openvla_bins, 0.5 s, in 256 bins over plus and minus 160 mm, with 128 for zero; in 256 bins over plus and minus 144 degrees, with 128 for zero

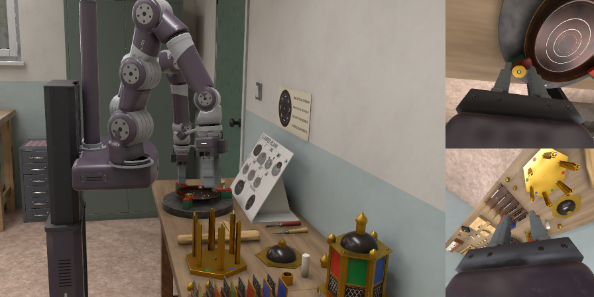R -28 90 1276, 6 100 7, 31 -8 95, 40. L -173 130 1984, -3 98 22, 14 22 -97, 35. Base. Camera 1470, 3 -98 -22

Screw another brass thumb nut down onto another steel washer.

128 128 128 128 128 128 109 129 128 129 128 138 130 1 128 128 128
